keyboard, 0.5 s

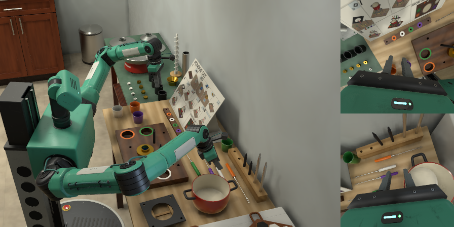R 224 1173 1276, 49 87 12, 17 3 -98, 36. L -45 1093 1796, 13 99 -4, -30 0 -95, 26. Base. Camera 1309, 1 58 81, 100 -2 0

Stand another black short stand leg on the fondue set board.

R> d73 f24 w65 q5 l6
